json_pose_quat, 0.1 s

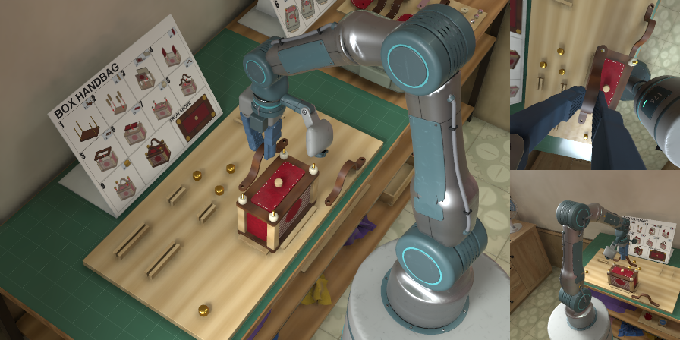R 456 9 231, 0 0 -100, -99 -17 0, 17. Camera -260 774 1404, 45 -46 -76, -71 -70 0
{"arm": {"position": [0.456, 0.009, 0.231], "rotation": [0.000, 0.763, -0.646, 0.000], "gripper": 0.017}}

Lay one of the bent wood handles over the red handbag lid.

{"arm": {"position": [0.456, 0.009, 0.223], "gripper": 0.000}}
